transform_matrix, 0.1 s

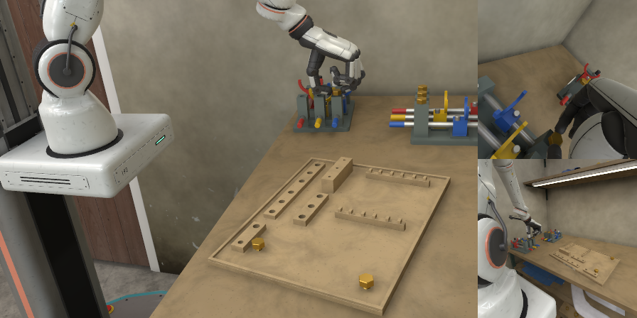R 551 408 96, 0 0 -100, 96 28 0, 9, tips 25 43 155, 25 84 157, 8 62 105, -14 58 94, -30 56 85. Base. Camera 798 -847 541, -36 83 -42, 93 34 -13
matrix: -0.282 0.959 0.000 0.551 0.959 0.282 -0.003 0.408 -0.003 -0.001 -1.000 0.096; gripper: 0.009; thumb: 0.025 0.043 0.155; index: 0.025 0.084 0.157; middle: 0.008 0.062 0.105; ring: -0.014 0.058 0.094; little: -0.030 0.056 0.085
base: 0.000 0.000 0.000

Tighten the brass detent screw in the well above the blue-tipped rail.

matrix: 0.037 0.999 -0.002 0.550 0.999 -0.037 -0.004 0.407 -0.004 -0.001 -1.000 0.096; gripper: 0.000; thumb: 0.026 0.053 0.151; index: 0.027 0.076 0.152; middle: 0.008 0.062 0.103; ring: -0.014 0.058 0.092; little: -0.029 0.056 0.083
